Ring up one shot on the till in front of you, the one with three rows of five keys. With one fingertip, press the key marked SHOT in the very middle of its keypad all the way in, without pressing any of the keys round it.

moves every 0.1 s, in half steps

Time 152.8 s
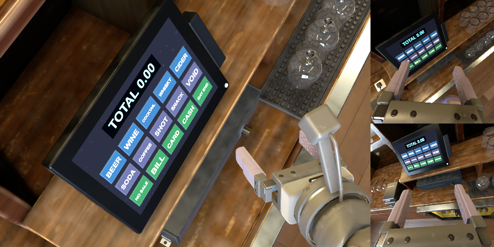C568 R594655327412536531542528586068e670682317 L520633298464556575593516532068e517645227

R503498497 L503500497500500500460
L500512500502496499460e495512507
L497530508502492499460
L493550517502488499460
L487570522502484496460
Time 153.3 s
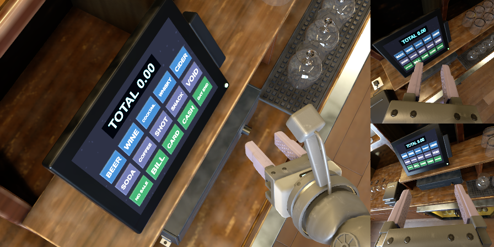C568 R594655328412536531542528586068e669682318 L517641302460555573591514539021e518646225

L485586526502482496472
R506500498 L484594530502482496500
L481598533503480495500
L478598535503480495500
L478596535503480495500
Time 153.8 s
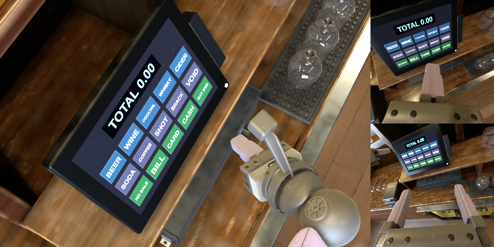C568 R594655328412536531542528586068e670682317 L511667311450556566583509555000e517646226

L475596535502480496500
L472596535502480496500
L469594535502480496500
R505498496 L465592536503480495500
L461590537503480495500
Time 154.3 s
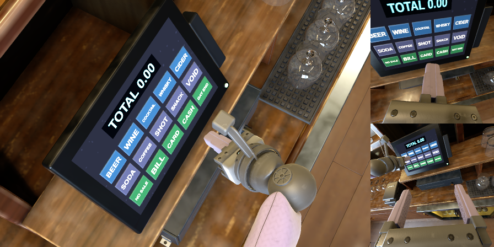C568 R594655328412536531542528586068e670682317 L501693322442557558572503569000e514659239

L458582537502482496500
L454574535502482496500
L455560531503484497500e511538546
L462546523502488499500e511530540
L469530516502492499500
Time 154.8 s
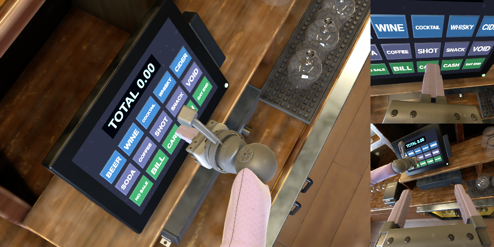C568 R594655328412536531542528586068e670682317 L489710331436558550562500578000e516671251

L478520511502494499500
L487510506
L497502500
hold
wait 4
L505496496
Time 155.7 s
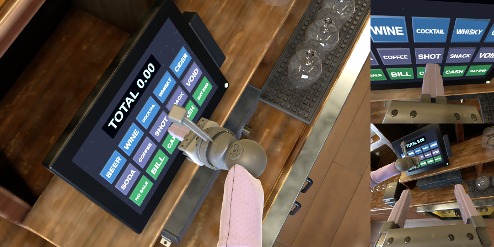C568 R594655328412536531542528586068e670682317 L486713333436558549561500580000e517674254

hold
L505496496
hold
hold
L498502501
L491508505
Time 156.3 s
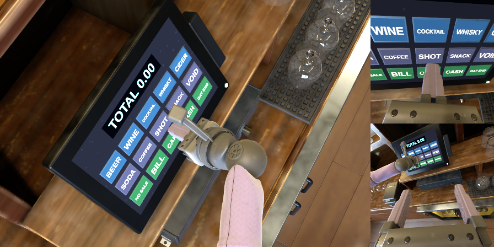C568 R594655328412536531542528586068e670682317 L486713333436559549561500580000e517674254

L487510506
L487508506
L487508506
L488508505
L490506504
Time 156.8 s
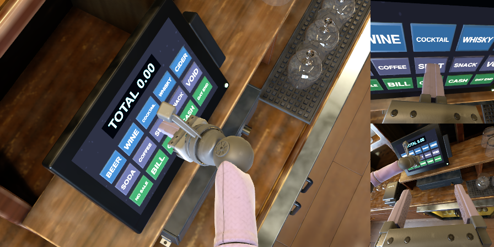C568 R594655328412536531542528586068e670682317 L481716335436559549561500580000e519676257

L493504504
hold
L494504502
hold
hold
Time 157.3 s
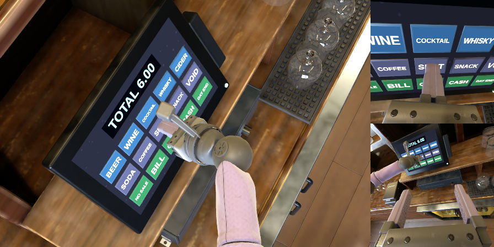C568 R595655327412536531542528586068e670682317 L481716335435558549560500580000e519676258

L506494495
L522484486
L543470473
L564458458500500500540
L579448450500500500540
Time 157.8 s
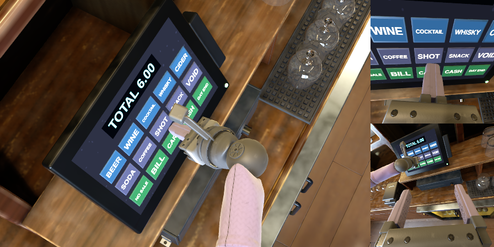C568 R594655328412536531542528586068e670682317 L488711332436559549561500580000e517673252

L586444449500500500540
L581448453500500500540
L569456461500500500540
L552466471500500500537
L537476479
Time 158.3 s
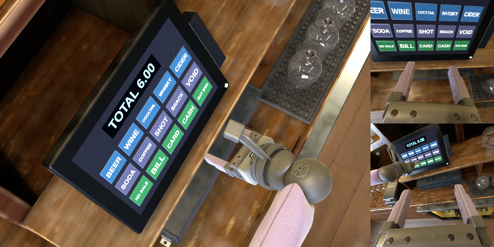C568 R595655328412536531542528586068e670682317 L508698321436558550561500579060e515667246

L521486487
L509494492
hold
hold
hold
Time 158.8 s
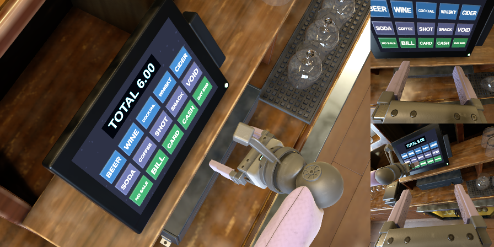C568 R594655327412536531542528586068e670682317 L510697319436558550561500579068e515667245

hold
hold
hold
hold
hold
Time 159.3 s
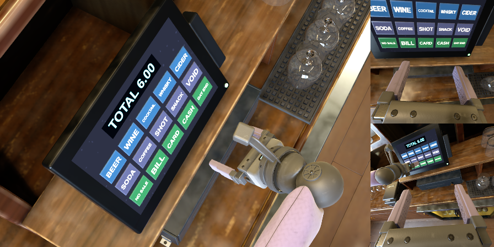C568 R594655328412536531542528586068e670682317 L510697319436558550561500579068e515667246

done
